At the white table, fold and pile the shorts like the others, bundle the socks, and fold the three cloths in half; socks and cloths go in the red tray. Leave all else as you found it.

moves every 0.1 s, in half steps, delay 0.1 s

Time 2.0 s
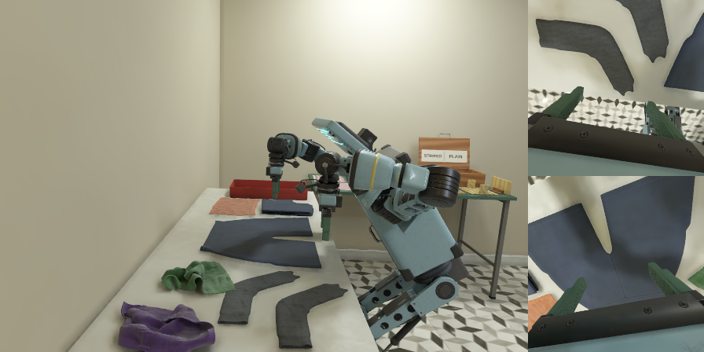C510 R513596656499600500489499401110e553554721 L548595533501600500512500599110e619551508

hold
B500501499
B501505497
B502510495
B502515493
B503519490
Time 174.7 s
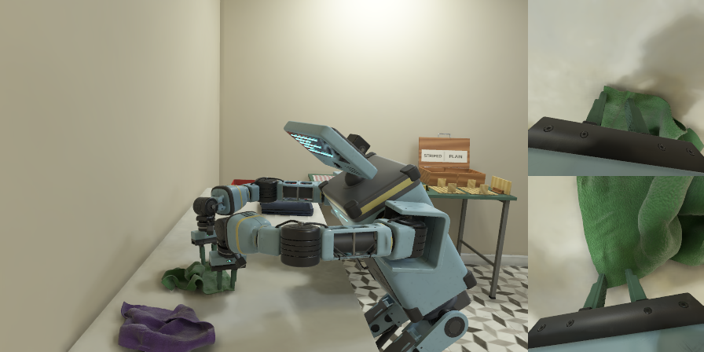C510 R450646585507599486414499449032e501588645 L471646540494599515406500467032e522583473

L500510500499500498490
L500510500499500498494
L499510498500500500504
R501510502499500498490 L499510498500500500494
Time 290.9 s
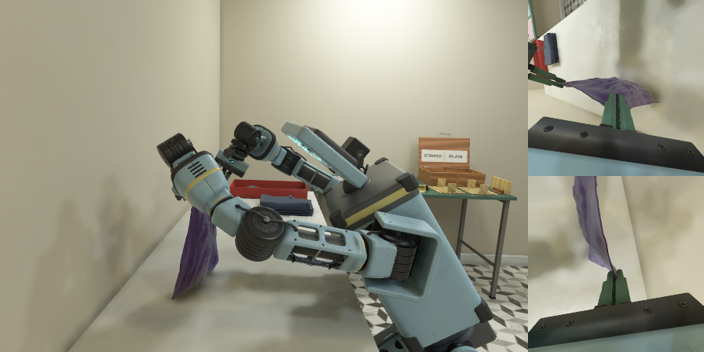C510 R460573571453588497412453508002e521555633 L456572523521579557472561426003e497571456

R540540500498500492500 L539538493493510504500
R542540499498500492500 L539542493493510504500
R542542499499500489500 L540542495492510506500
R544546498499500489500 L542544494492510506500
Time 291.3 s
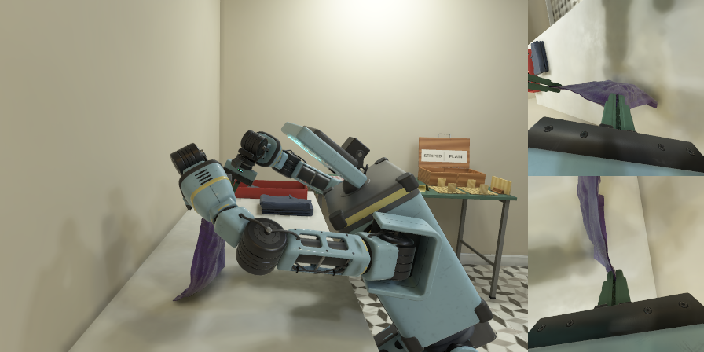C510 R468581570458590497410458508002e522559637 L464581522522583551466556424003e499576448

R546546497499500489500 L544546493491510505500
R548548498499500489500 L546548494491512505500
R548548498499500489500e506512515 L546548494491512505500
R548550498499500489500 L548548493489512505500
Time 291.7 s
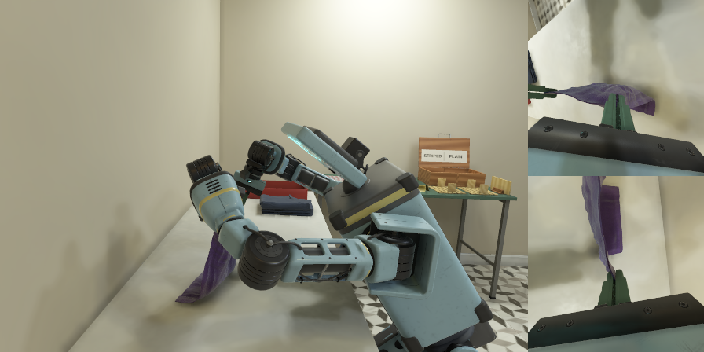C510 R478591569464593496407465508002e522563640 L473591521522587544459549423003e500581442

R548548498499500489500 L549548495489512505500
R550550497499500489500 L549550495489512505500
R550548497499500489500 L549550495489512505500
R548548498499500489500 L548548493490512507500
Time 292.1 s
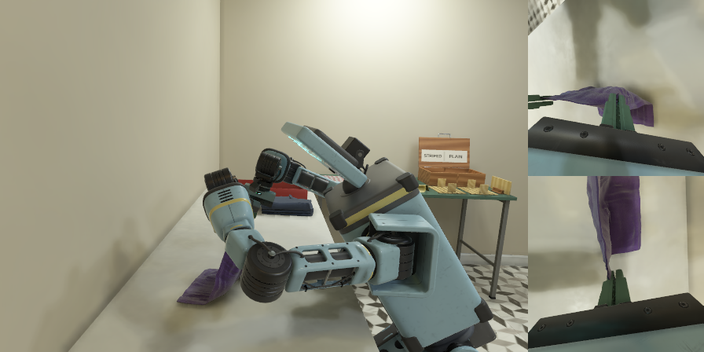C510 R488602568471596495405472509002e523567644 L484602520522591536451542423003e501585438

R547548496499500489500 L548548493490510507500
R546548497500500491500 L546548494491510509500
R546548497500500491500 L545546495492510511500
R544544498499500489500 L543544496491510509500
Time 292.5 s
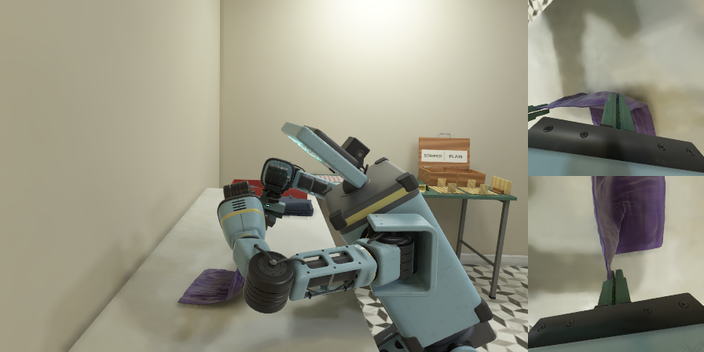C510 R499613568478597495403478509002e523572645 L494612519518594527443533425003e503589435

R544544498499500489500 L543544496491510509500
R541542497500500491500 L541542497492508511500
R541542497500500491500e499516503 L540540495492508511500
R538538496498500492500 L538538496491508509500
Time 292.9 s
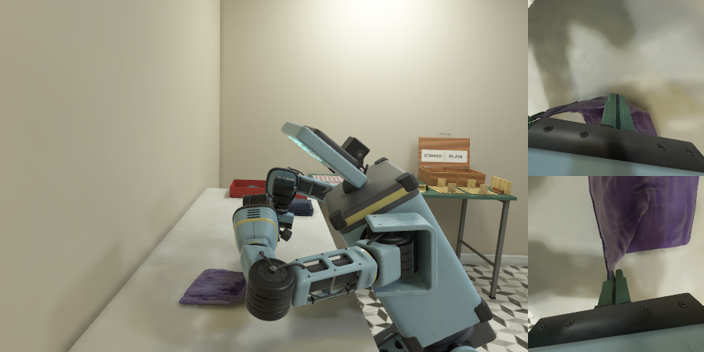C510 R508623567485599495402485509002e522577646 L504622518513597520435524427003e504592434

R538538496498500492500 L537536497493508508500
R537534497498500492500 L537534497493508508500
R535532498501500493500 L536534495493508508500e497504504
R533532499501500493500 L534532496495508507500
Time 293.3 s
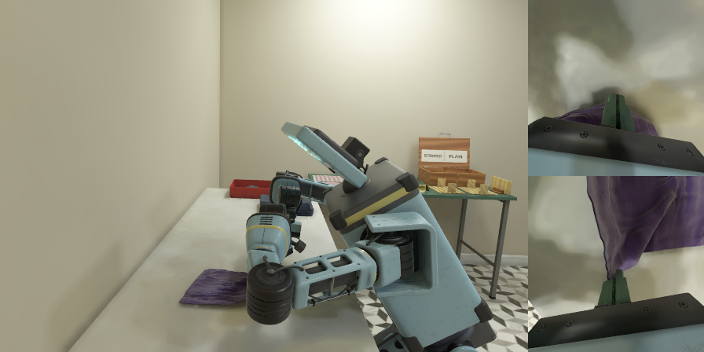C510 R516631566490599493401491509002e522581646 L512630517507599514430515430003e503595435

R532528497499500494500 L530528498496506506500
R532526497499500494500 L530528498496504506500
R530526498 L530526498496504506500
R530526498500500496500 L530526498497504504500
